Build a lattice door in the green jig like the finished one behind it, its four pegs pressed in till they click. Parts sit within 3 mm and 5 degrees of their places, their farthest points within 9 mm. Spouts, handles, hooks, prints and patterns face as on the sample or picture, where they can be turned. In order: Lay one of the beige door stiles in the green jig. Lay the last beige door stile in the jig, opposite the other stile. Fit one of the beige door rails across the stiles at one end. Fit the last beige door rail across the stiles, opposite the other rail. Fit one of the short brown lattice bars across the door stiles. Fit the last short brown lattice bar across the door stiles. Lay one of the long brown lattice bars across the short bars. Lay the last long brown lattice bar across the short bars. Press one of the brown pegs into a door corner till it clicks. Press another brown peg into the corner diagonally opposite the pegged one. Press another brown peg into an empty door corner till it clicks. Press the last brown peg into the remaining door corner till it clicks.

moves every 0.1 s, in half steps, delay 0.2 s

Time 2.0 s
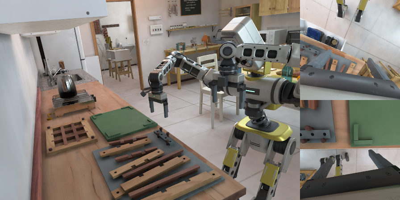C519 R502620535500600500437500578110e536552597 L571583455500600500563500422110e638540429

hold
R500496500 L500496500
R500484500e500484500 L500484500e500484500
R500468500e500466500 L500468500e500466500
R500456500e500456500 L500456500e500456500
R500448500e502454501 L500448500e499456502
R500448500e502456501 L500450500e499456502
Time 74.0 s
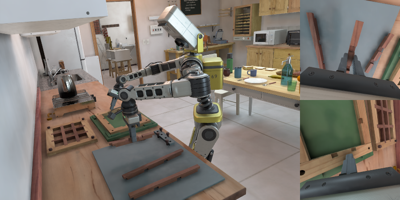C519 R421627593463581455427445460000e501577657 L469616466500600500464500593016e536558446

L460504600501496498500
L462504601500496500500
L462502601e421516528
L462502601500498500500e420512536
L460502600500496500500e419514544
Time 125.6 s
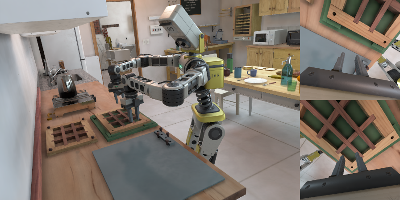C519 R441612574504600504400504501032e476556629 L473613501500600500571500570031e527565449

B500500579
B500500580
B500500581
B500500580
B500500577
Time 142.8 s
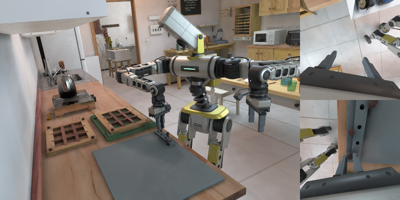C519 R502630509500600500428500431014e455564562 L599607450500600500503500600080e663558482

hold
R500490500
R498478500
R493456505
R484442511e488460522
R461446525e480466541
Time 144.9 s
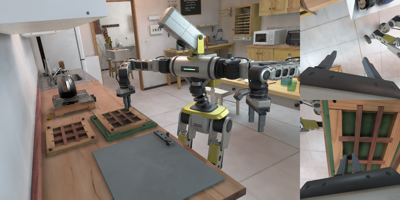C519 R452616572500600500428500431014e459561644 L599607450500600500503500600080e663558482

R480500608
R485502605
R490508590e573512548
R494516568
R497520540
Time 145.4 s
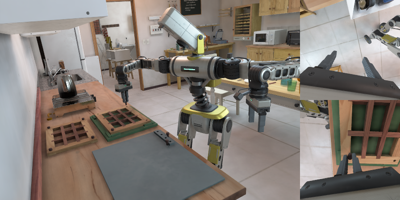C519 R447617600500600500428500431014e481563663 L599607450500600500503500600080e663558482

R498520520
R499512506
hold
hold
hold
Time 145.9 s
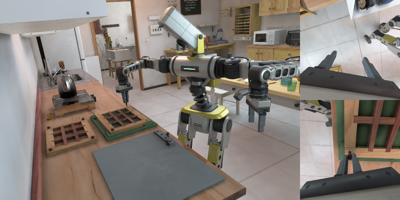C519 R446620605500600500428500431014e486564666 L599607450500600500503500600080e663558482

hold
R500502500
R500506500
R500510500
R500510500
R500510500
R500510500
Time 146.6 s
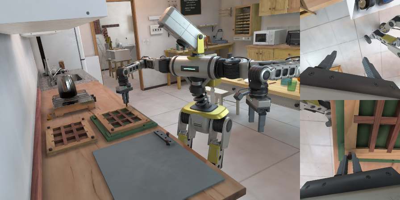C519 R446622605500600500428500431014e485564666 L599607450500600500503500600080e663558482

R500510500
R500512500
R500512500
R500514500
R500516498
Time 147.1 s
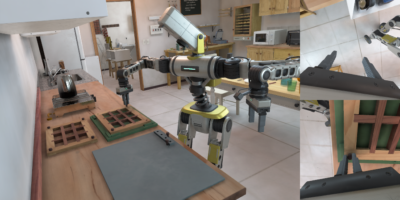C519 R446624606500600500428500431014e485563666 L599607450500600500503500600080e663558482

R502518498
R502518500
R502522500
R504526501
R504528501
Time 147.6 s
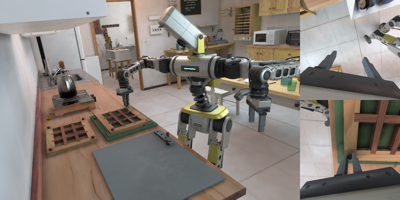C519 R446626605499600500428499431014e485563666 L599607449500600500503500600080e663558482

R504530503
R504532501
R506534501e500508500
R508536501e500508500
R508534503e500502500
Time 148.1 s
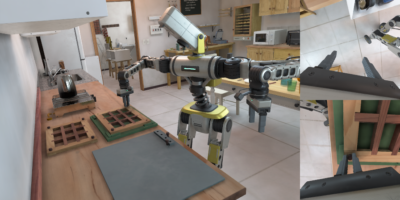C519 R446628605498600500428499431015e485563666 L599607449500600500503500600080e663558482

L496498501498500500500
R498502502500500500500 L496498501500500500500
R500502502500500498500
L500498500
hold
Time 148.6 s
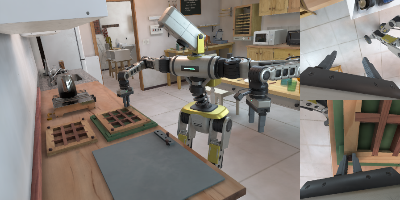C519 R446628606499600500428499431014e486564666 L599607450500600500503500600080e663558482

R500502500
hold
R500502500500502498515
R502502500
R502502500500500498500
hold
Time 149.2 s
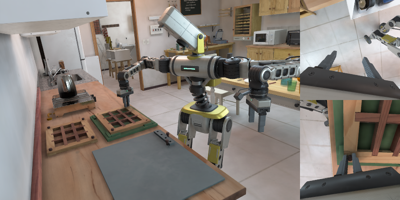C519 R446628606499600500427500431019e485564666 L599607450500600500503500600080e663558482

hold
R502496500
R500486500
R499464494
R501446484500500500503
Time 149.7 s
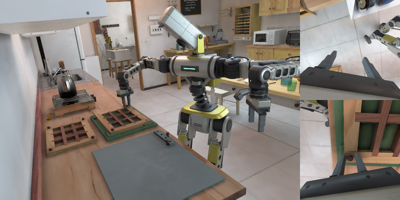C519 R447627606500600500427500431029e485564666 L599607450500600500503500600080e663558482

R501440460
R504446436
R508464414
R512484403
R517496397
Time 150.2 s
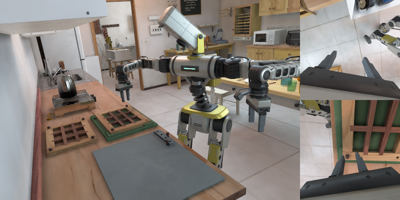C519 R447615597500600500427500431032e479563662 L599607450500600500503500600080e663558482

R521500398
R527500399
R531500400e440486408
R535500401e447484403
R537500401e455482400
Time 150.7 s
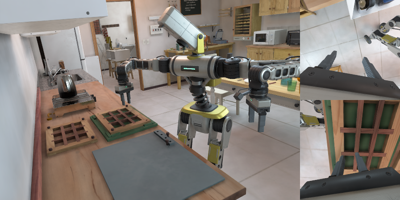C519 R453612567500600501427500431032e455559636 L599607450500600500503500600080e663557482

R542500404498500498500
R546498407
R552498408
R555500410
R559500413
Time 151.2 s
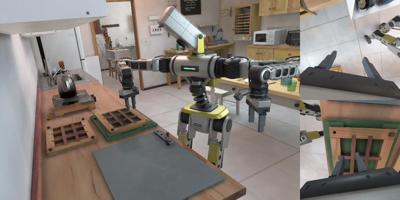C519 R464612541501600500427501431032e445556607 L599607450500600500503500600080e663557482

R562500416e507490396
R566500419e515488399
R569498421
R573498424
R574498428
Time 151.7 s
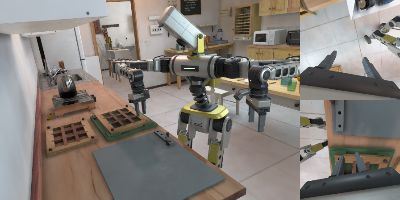C519 R479612520501600500427501431032e447554584 L599607450500600500503500600080e663557482

R577500433
R579500435e548494417
R571500446
R557498458
R538500472
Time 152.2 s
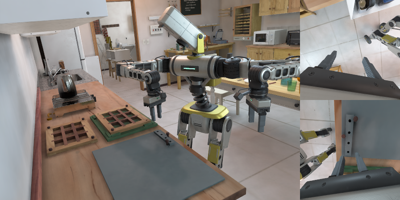C519 R502612499501600500427501431032e460553555 L599607450500600500503500600080e663557482

R519500485
R507500495
hold
hold
R500500500
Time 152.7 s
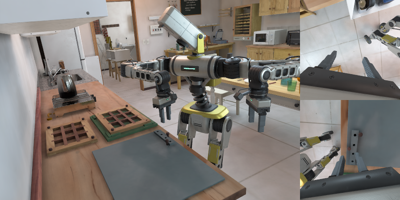C519 R509612494501600500427501431032e464554550 L599607450500600500503500600080e663557482

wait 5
R502504500
R506510503500500502500
R506524503
R502538500
R500548500
R500554500
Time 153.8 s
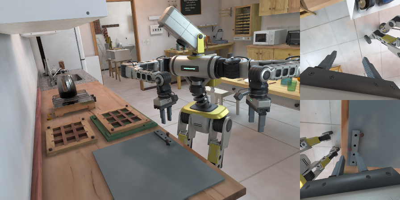C519 R510614494500600500427500431032e464555550 L599607450500600500503500600080e663557482

R500552500
R500544500
R500528500e503506496
R500514500e505500495
R500504500
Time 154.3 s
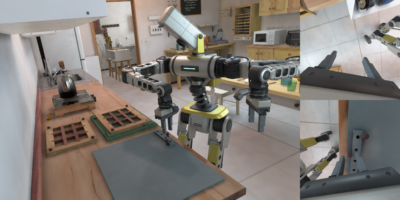C519 R510629494500600500427500431032e465562549 L599607450500600500503500600080e663558482

hold
hold
R500500500500500500468
hold
hold
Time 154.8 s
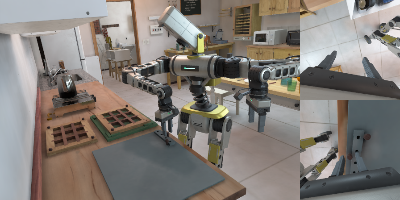C519 R510630494500600500427500431032e465562549 L599607450500600500503500600080e663557483

hold
hold
hold
R500490500
R500478500
R493456505
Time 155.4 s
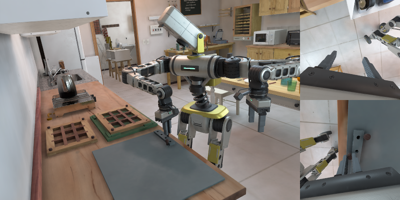C519 R510629494500600500427500431014e465562549 L599607450500600500503500600080e663557483

R483440513
R464446528
R443462542
R426480558
R419494566e452492585
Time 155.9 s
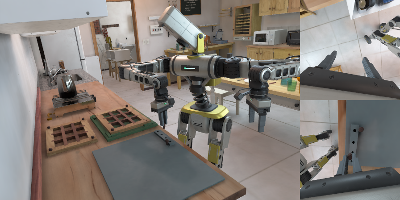C519 R505617498500600499427500431014e461557553 L599607450500600500503500600080e663557483

R414502570e457494592
R412502569502500500500e462496599
R412500569
R414500568
R414502568
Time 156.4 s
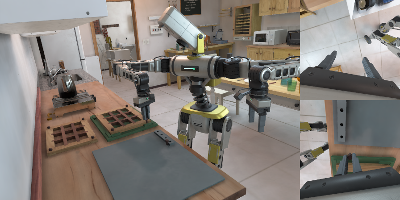C519 R482616516500600500427500431014e448555577 L599607450500600500503500600080e663557483

R412502569
R412500569
R414500570
R414500568e510498577
R412500567
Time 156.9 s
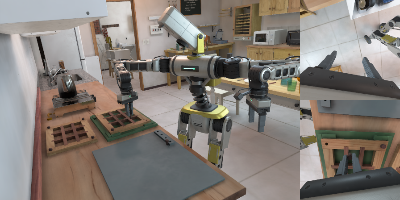C519 R456616537500600500428500431014e445557609 L599607450500600500503500600080e663557483

R412500567
R412500569
R414500570
R414500570
R412500569
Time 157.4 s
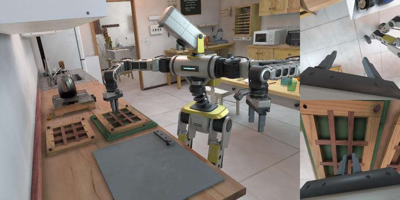C519 R432616556501600500427500431014e450558626 L599607450500600500503500600080e663557483

R412500567
R414502568
R417502564
R429510554
R446518541e499496496 Le500500502
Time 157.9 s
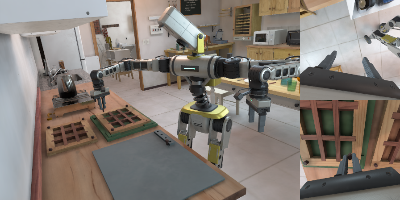C519 R408616575501600500427501431014e452559632 L599607450500600500503500600080e663557483

R467520524
R486516512
R497512504
R500504502500500500500
hold
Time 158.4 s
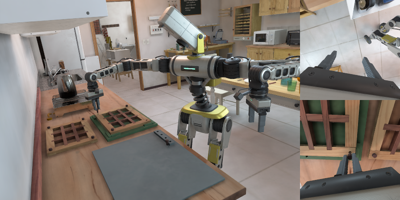C519 R400621581500600500428500431014e452559631 L599607450500600500503500600080e663557483

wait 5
R498502498
R499506496
R500508498
R500510500
R500510500
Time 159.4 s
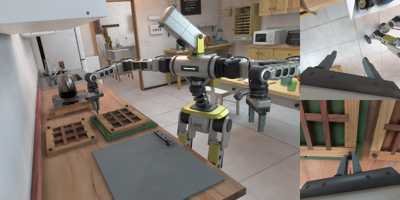C519 R400621581500600500428500431014e452560631 L599607450500600500503500600080e663557482

R500512500
R500512500
R500510500
R500512500
R500516500
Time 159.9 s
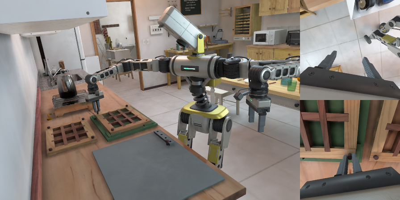C519 R400624581500600500428500431014e452560630 L599607450500600500503500600080e663557482

R500520500 L498500500
R502522500
R504522503
R504522503
R504526503
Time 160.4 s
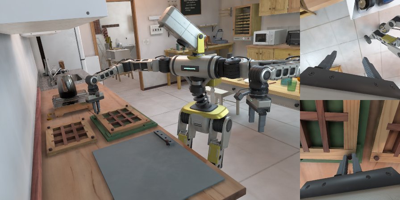C519 R400625581500600500427500431014e451561630 L599607450500600500503500600080e663557482

R506530503
R505534505
R505538507
R505542507
R505544507
